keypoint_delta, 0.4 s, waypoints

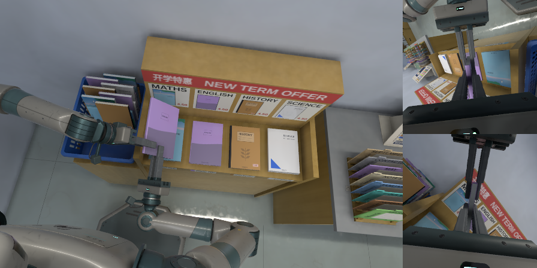R -82 917 265, 9 -15 98, 73 -67 -17, 12. L -108 887 271, 68 73 4, -73 66 16, 12. Base. Camera 1248, 8 94 34, 100 -9 0

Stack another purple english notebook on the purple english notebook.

R500500500509493499492508503 L500501500487511503514488497 B500500500
